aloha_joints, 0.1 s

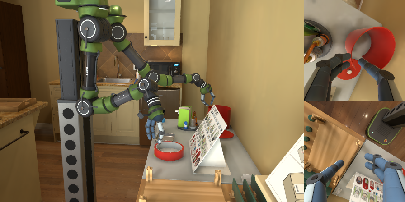R joints 17 -14 131 -24 -84 -145, 378 -356 233, 0 -1 -100, -56 83 0, 49, tips 0 -34 146, 12 33 147, -12 32 147. L joints 25 34 58 16 -37 160, 737 502 194, 27 7 -96, 93 23 28, 18, tips 0 18 146, 12 -16 146, -12 -17 146. Torso joints 786. Base. Camera 441 -1426 656, -7 97 -23, 100 8 1
[0.442, 0.592, 1.008, 0.283, -0.647, 2.797, 0.14, 0.000, 0.018, 0.146, 0.012, -0.016, 0.146, -0.012, -0.017, 0.146, 0.290, -0.250, 2.291, -0.425, -1.470, -2.537, 0.39, 0.000, -0.034, 0.146, 0.012, 0.033, 0.147, -0.012, 0.032, 0.147, 0.786, 0.000, 0.000, 0.000]

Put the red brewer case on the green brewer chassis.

[0.442, 0.598, 0.964, 0.297, -0.610, 2.779, 0.14, 0.000, 0.018, 0.146, 0.012, -0.016, 0.146, -0.012, -0.017, 0.146, 0.290, -0.250, 2.290, -0.425, -1.470, -2.537, 0.39, 0.000, -0.034, 0.146, 0.012, 0.033, 0.147, -0.012, 0.033, 0.147, 0.786, 0.000, 0.000, 0.000]
